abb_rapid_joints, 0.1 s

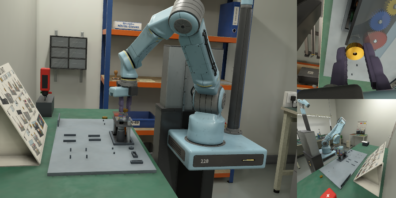R joints 36 43 -88 136 37 66 155, 8 -321 115, 0 -1 -100, 46 -89 0, 23. Torso joints 498. Base. Camera 1244 -527 383, -96 23 -18, 22 97 6
MoveAbsJ [35.5,42.9,-87.5,136.2,36.6,66.1,155.0], vmax, fine, tool0;
g_MoveTo 23.3;
Set_torso [498.3];
Set_base [0.0,0.0,0.0];

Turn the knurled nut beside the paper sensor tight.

MoveAbsJ [35.7,43.0,-87.5,136.2,36.6,66.7,154.7], vmax, fine, tool0;
g_MoveTo 17.6;
Set_torso [497.3];
Set_base [-0.2,-0.1,0.0];
